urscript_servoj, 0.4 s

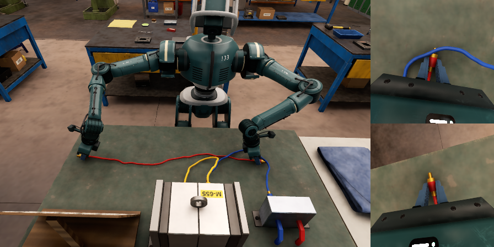R joints 74 73 -90 83 60 -81 107, 439 -583 872, -1 -45 -89, -100 2 0, 18. L joints 91 36 -113 105 -107 90 -27, 442 224 865, 7 41 -91, 99 -17 0, 18. Torso joints 394. Base. Camera 1055 -124 1639, -74 1 -67, -1 100 2
servoj([1.2947, 1.2825, -1.5726, 1.4541, 1.0557, -1.4135, 1.8753]) # right
rq_move(214) # right
servoj([1.5885, 0.6216, -1.9644, 1.8307, -1.8674, 1.5723, -0.4739]) # left
rq_move(214) # left
set_torso([0.394])
set_base([0.000, 0.000, 0.0000])

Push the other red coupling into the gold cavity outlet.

servoj([1.3563, 1.3001, -1.5308, 1.6154, 1.0450, -1.5094, 1.8313]) # right
rq_move(255) # right
servoj([1.6740, 0.5528, -1.9071, 1.8567, -1.7528, 1.6540, -0.4478]) # left
rq_move(255) # left
set_torso([0.395])
set_base([0.000, 0.000, -0.0001])
